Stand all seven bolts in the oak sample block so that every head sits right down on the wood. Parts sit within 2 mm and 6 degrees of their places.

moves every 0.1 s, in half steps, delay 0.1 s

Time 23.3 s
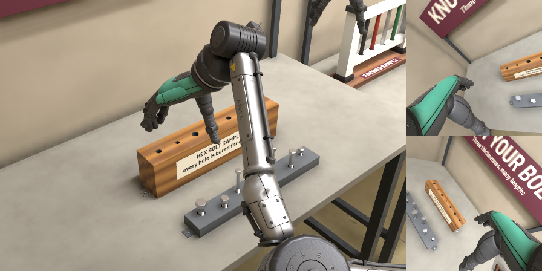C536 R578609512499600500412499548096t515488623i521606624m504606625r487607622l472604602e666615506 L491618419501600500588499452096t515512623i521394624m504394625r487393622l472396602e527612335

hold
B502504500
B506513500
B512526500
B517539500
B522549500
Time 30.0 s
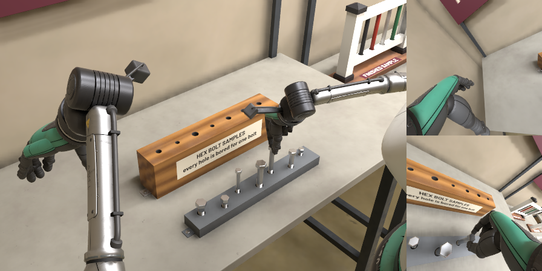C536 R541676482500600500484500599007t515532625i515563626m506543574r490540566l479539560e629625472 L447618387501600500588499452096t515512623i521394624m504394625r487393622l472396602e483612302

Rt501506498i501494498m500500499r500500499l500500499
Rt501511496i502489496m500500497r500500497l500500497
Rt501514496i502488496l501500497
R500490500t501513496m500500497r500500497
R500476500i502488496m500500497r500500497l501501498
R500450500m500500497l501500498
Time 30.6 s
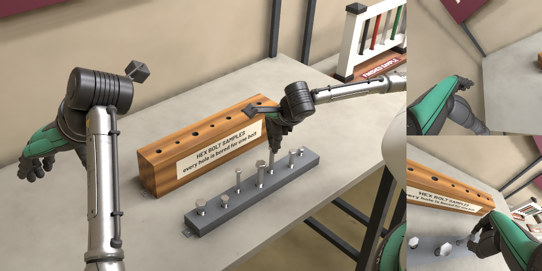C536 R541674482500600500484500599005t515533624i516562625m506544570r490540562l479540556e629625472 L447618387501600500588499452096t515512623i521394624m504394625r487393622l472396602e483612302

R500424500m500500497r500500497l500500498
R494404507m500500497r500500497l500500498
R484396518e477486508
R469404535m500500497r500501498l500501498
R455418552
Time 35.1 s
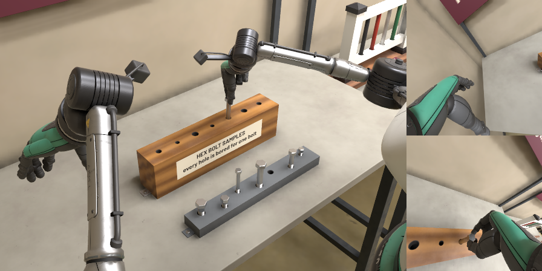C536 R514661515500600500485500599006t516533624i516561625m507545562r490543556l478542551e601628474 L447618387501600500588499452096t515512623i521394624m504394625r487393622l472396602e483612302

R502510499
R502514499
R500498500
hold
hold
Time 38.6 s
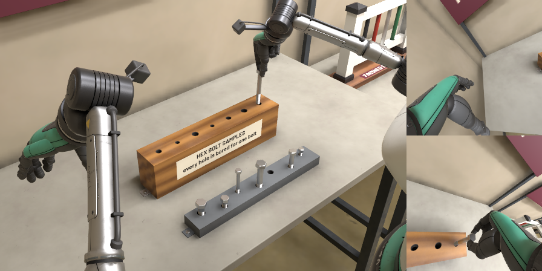C536 R537650533500600500485500599006t516533624i516561625m507545562r490543556l478542551e617623475 L447618386501600501588500452096t515512623i521394624m504394625r487393622l472396602e483612302

hold
L500500500
hold
hold
R499494498
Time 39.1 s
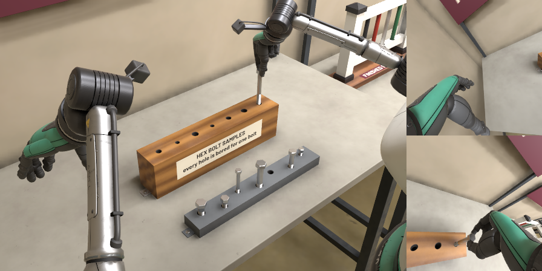C536 R537650533500600500484500599006t516533624i516561625m507545562r490543556l478542551e617623475 L447618387501600500588500452096t515512623i521394624m504394625r487393622l472396602e483612302

R498490501
hold
R500494500
hold
hold
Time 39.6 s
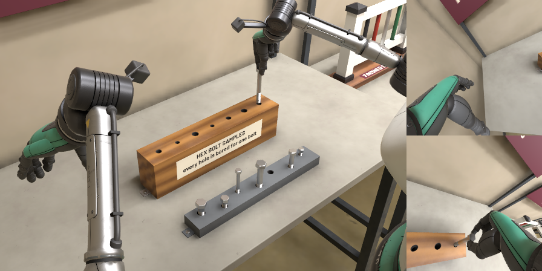C536 R537649533500600500484500599006t516533624i516561625m507545562r490543556l478542551e616623475 L447618387501600500588499452096t515512623i521394624m504394625r487393622l472396602e483612302

hold
hold
R502502499
R504506500
R504510500
R503510501
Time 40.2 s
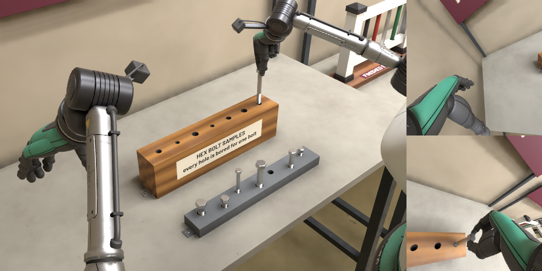C536 R537650533500600500484500599006t516533624i516561625m507545562r490543556l478542551e617623475 L447618387501600500588499452096t515512623i521394624m504394625r487393622l472396602e483612302

R502510499
R502510499
R501510497
R501510497
R502510499
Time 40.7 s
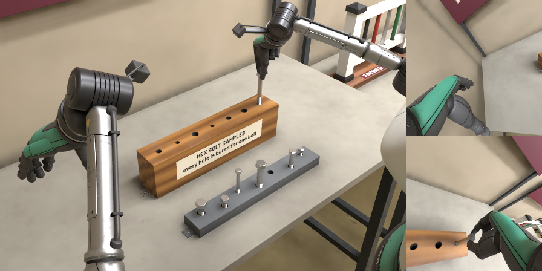C536 R537653533500600500484500599006t516533624i516561625m507545562r490543556l478542551e618624474 L447618387501600500588499452096t515512623i521394624m504394625r487393622l472396602e483612302

R504512498
R504512498
R501510497
R499510498
R499510498
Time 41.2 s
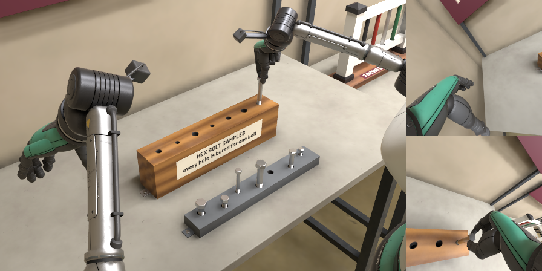C536 R537656533500600500484500599006t516533624i516561625m507545562r490543556l478542551e619624474 L447618387501600500588499452096t515512623i521394624m504394625r487393622l472396602e483612302

R502510499
R502510499
R502512499
R500512500
R500510500
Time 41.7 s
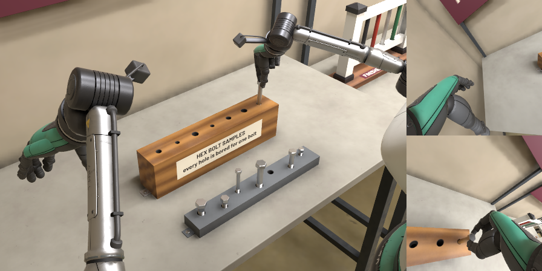C536 R538659533500600500484500599006t516533624i516561625m507545562r490543556l478542551e619625474 L447618387501600500588499452096t515512623i521394624m504394625r487393622l472396602e483612302

R499510498
R499510498
R502512499
R502512499
R502510499
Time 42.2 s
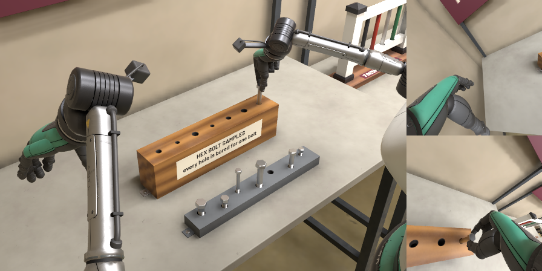C536 R538663533500600500484500599006t516533624i516561625m507545562r490543556l478542551e620626474 L447618387501600500588499452096t515512623i521394624m504394625r487393622l472396602e483612302

R500510500
R500510500
R500510500
R502510499
R501512497
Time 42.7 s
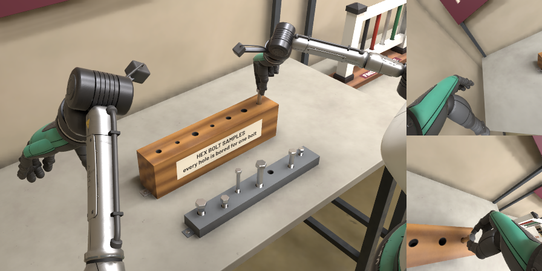C536 R538665533500600500484500599006t516533624i516561625m507545562r490543556l478542551e620626474 L447618387501600500588499452096t515512623i521394624m504394625r487393622l472396602e483612302

R501512497
R500510500
R500510500
R500510500
R501512497
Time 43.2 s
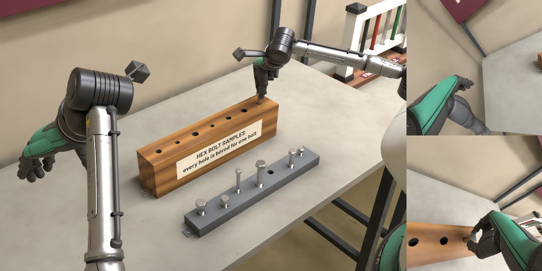C536 R537668533500600500484500599006t516533624i516561625m507545562r490543556l478542551e620627474 L447618387501600500588499452096t515512623i521394624m504394625r487393622l472396602e483612302

R502516499
R501498502
R501496502t500511497i502487496
hold
hold
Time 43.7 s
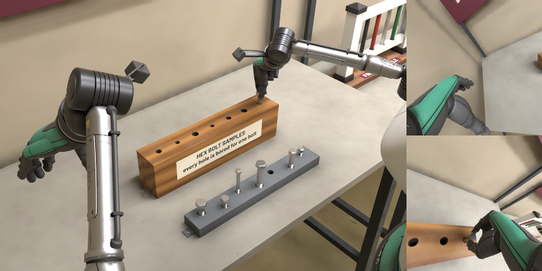C536 R537668533500600500484500599006t515532624i516561625m507545562r490543556l478542551e620627474 L447618387501600500588499452096t515512623i521394624m504394625r487393622l472396602e483612302

hold
hold
R500482500
R500462500
R499430498
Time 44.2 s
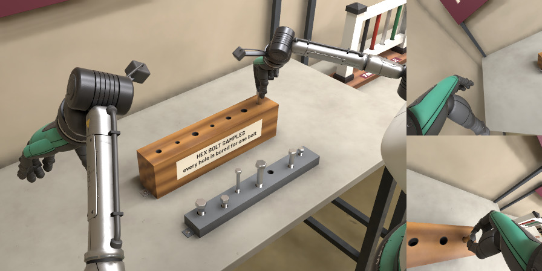C536 R538665533500600500484500599006t515532624i516561625m507545562r490543556l478542551e620626474 L447618387501600500588499452096t515512623i521394624m504394625r487393622l472396602e483612302

R499410498
R499406498
R495420493
R473444479
R447466460
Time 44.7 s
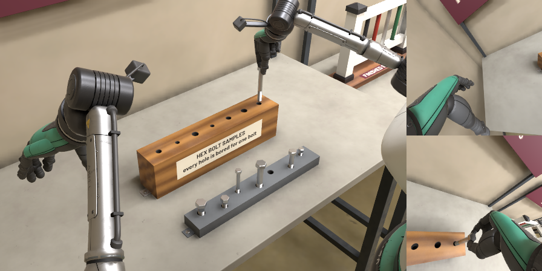C536 R536646531500600500484500599006t515532624i516561625m507545562r490543556l478542551e615623475 L447618387501600500588500452096t515512623i521394624m504394625r487393622l472396602e483612302

R426484441
R413494431e436500497
R409500426
R410498428
R412500427
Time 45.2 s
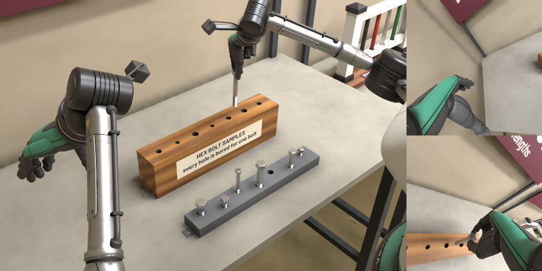C536 R515644515500600500485500599006t515532624i516561625m507545562r490543556l478542551e598624474 L447618387501600500588499452096t515512623i521394624m504394625r487393622l472396602e483612302

R412498427
R410500428
R410498428e419492470
R411498425t502512496e419488463
R412498427501500502500e416486458
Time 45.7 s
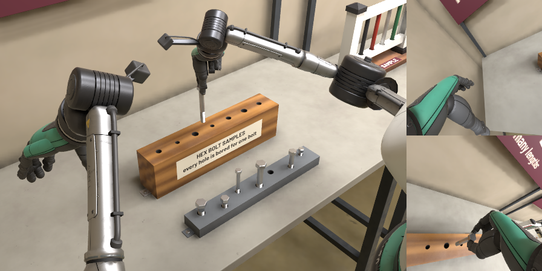C536 R492644497501600500484500599006t515532624i516561625m507545562r490543556l478542551e577623467 L447618387501600500588499452096t515512623i521394624m504394625r487393622l472396602e483612302

R412500427
R415502430
R425504439
R440510452
R460514469
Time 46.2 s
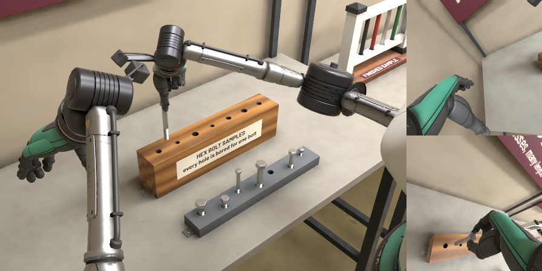C536 R472645481500600500484500599006t516532624i516561625m507545562r490543556l478542551e558621454 L447618387501600500588499452096t515512623i521394624m504394625r487393622l472396602e483612302

R479514483
R493512494
R500508500
hold
hold
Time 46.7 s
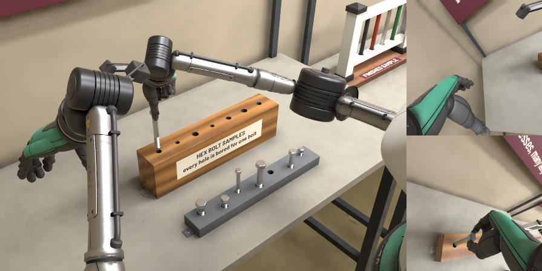C536 R469648479500600500484500599006t516532624i516561625m507545562r490543556l478542551e556621452 L447618387501600500588499452096t515512623i521394624m504394625r487393622l472396602e483612302

hold
hold
hold
R502498499
hold
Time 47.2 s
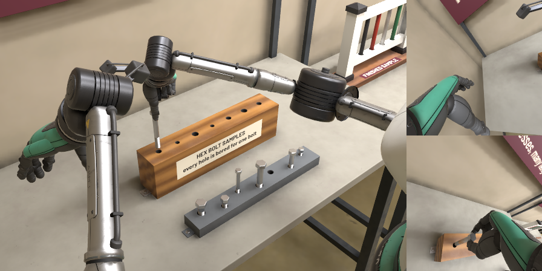C536 R469648479500600500484500599006t516532624i516561625m507545562r490543556l478542551e556621452 L447618387501600500588499452096t515512623i521394624m504394625r487393622l472396602e483612302

hold
hold
R502500499
R501504497
R503508497
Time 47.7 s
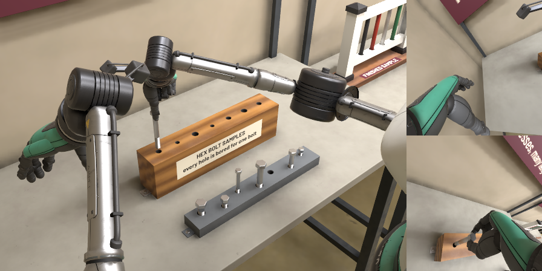C536 R469648479500600500484500599006t516532624i516561625m507545562r490543556l478542551e556622452 L447618387501600500588499452096t515512623i521394624m504394625r487393622l472396602e483612302

R503508497
R501508497
R501508497
R502510499
R502510499
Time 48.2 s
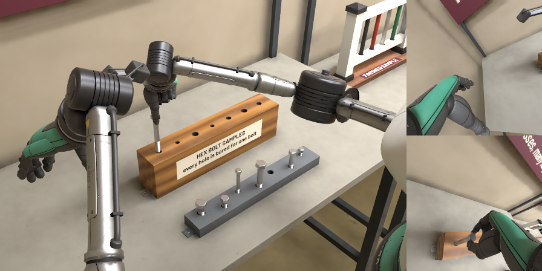C536 R469651478500600500484500599006t516532624i516561625m507545562r490543556l478542551e557623453 L447618387501600500588499452096t515512623i521394624m504394625r487393622l472396602e483612302

R500506500
R500502500
hold
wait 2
R502510499
R504524498
